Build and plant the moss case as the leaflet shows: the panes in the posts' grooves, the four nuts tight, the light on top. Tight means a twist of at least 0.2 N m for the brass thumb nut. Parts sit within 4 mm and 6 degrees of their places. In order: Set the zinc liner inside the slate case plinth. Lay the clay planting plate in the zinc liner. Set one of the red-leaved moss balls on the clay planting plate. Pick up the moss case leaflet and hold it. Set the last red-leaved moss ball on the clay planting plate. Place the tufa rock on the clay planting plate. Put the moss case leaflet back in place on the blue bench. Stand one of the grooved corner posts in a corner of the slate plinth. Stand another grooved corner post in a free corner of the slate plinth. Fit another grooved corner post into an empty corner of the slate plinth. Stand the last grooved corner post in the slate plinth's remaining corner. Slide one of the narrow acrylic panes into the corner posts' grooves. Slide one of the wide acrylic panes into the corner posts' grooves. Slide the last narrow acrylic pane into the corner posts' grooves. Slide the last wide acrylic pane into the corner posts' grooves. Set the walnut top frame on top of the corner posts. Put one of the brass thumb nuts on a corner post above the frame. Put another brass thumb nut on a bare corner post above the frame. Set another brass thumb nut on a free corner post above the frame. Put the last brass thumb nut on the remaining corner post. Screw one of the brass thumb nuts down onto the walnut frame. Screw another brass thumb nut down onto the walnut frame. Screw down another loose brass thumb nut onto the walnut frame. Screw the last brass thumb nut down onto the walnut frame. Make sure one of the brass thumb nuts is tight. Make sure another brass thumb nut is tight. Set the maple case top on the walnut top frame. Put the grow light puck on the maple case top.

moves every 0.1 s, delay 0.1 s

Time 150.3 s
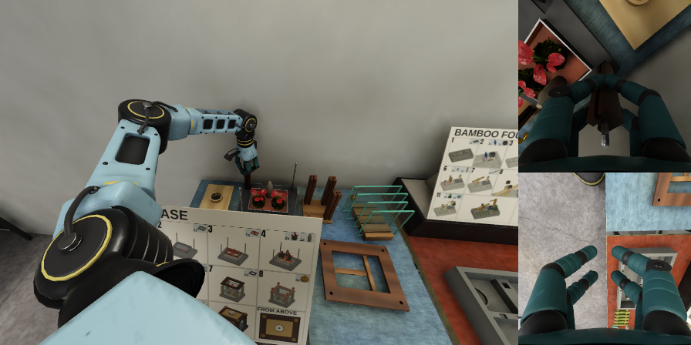C543 R613589237499600500511500599017t519483631i519516631m481516631r481483631e608553163 L487632393501600501433500575000t519507630i519494630m481493630r481506630e439552338 E543543

Lt500504500i500496500m500496500r500504500
Lt500507500i500492500m500493500r500508500
L499500499t499508501i500491501m500492501r500508501
Lt500504501i500494501m500495501
Lt500501501
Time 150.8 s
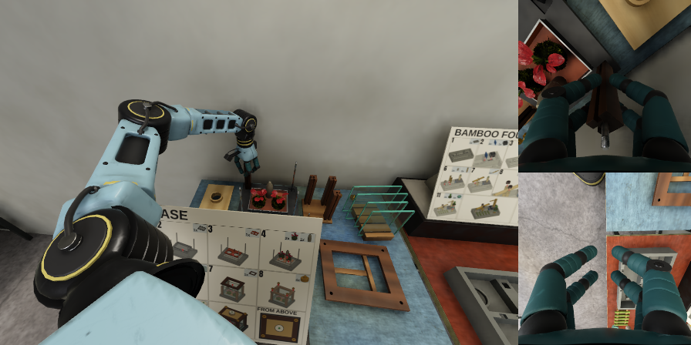C543 R613589237499600500511500599017t519483631i519516631m481516631r481483631e608553163 L487633393501600501433500575011t519514630i519487630m481487630r481513630e439552338 E543543

Lr500501500
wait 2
L500488499t500510500i500490500m500490500r500509500
L500477499i500489500m500489500r500510500
L499467499t500508500m500491500
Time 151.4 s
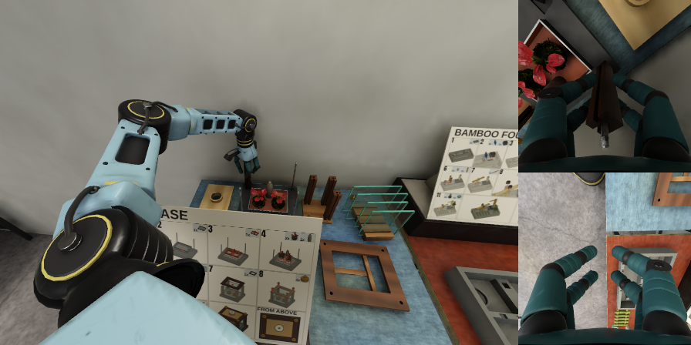C543 R613589237499600500511500599017t519483631i519516631m481516631r481483631e608553163 L487632393501600501433500575019t519518631i519483631m481483631r481517631e439551338 E543543

L499462499
L500460499
L500458498
L500456497
